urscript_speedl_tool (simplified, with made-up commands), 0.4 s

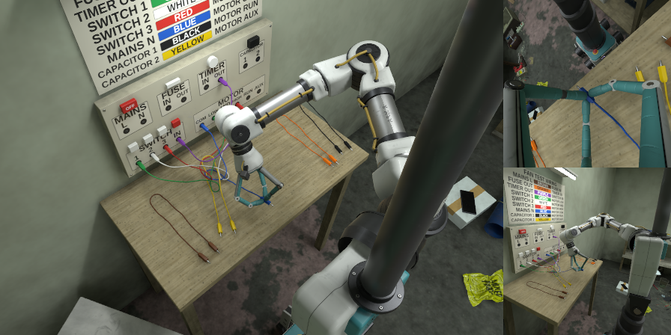R 58 969 587, 36 86 -36, -77 49 41, 7, tips 0 -7 164, 11 4 167, -11 4 167. Base. Camera 1036, 1 80 60, 100 -1 0

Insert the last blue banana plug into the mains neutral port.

speedl(in_tool([0.048, 0.070, -0.169, -0.33, -0.26, -1.51]), a=5)
rq_move(255)
set_thumb([0.000, 0.000, 0.000])
set_index([0.000, 0.003, 0.000])
set_middle([0.000, 0.003, 0.000])
set_base([0.000, 0.000, 0.000])
